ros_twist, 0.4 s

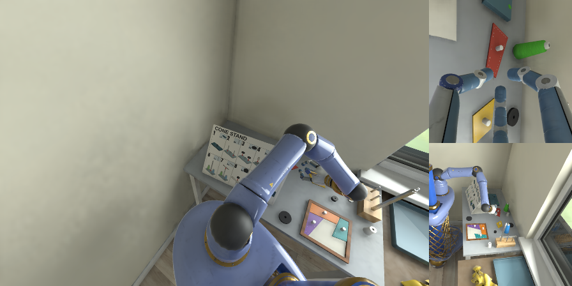R 57 -543 107, 72 -32 -61, -6 -91 40, 24, tips 0 -21 146, 17 10 146, -17 10 147. Base. Camera 1 103 822, 52 -41 -76, -62 -79 0

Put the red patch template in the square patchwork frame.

twist: {linear: {x: 0.141, y: -0.063, z: -0.006}, angular: {x: 0.01, y: 0.01, z: 0.67}}
gripper: {position: 0.025}
thumb: {thumb_x: 0.000, thumb_y: 0.000, thumb_z: 0.000}
index: {index_x: 0.000, index_y: 0.000, index_z: 0.000}
middle: {middle_x: 0.000, middle_y: 0.000, middle_z: 0.000}
cmd_vel: {linear: {x: 0.000, y: 0.000}, angular: {z: 0.000}}
